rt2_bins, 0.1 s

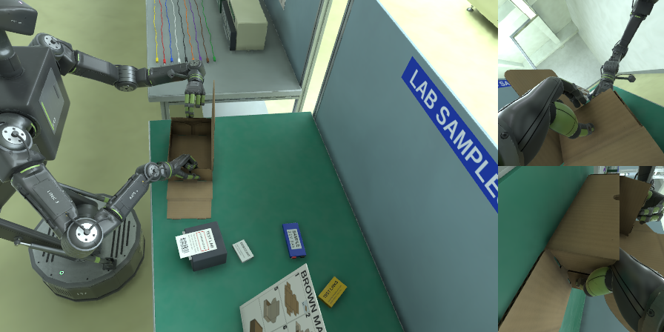R 542 -98 27, 77 -9 -63, 16 99 5, 0, tips 9 39 123, 24 50 126, 7 51 124, -10 43 56, -22 42 51. L 525 110 140, -6 -73 -68, 5 67 -74, 38, tips 16 -14 126, 23 -67 124, 6 -67 122, -10 -40 64, -21 -40 57. Base. Camera 531 -946 1117, 15 62 -77, 99 -12 10

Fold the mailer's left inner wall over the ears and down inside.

0 128 127 128 128 128 128 255 128 128 128 128 128 128 128 128 128 128 128 128 128 128 128 128 127 128 128 128 128 255 128 125 126 128 130 127 128 129 128 128 128 127 128 128 127 128 128 128
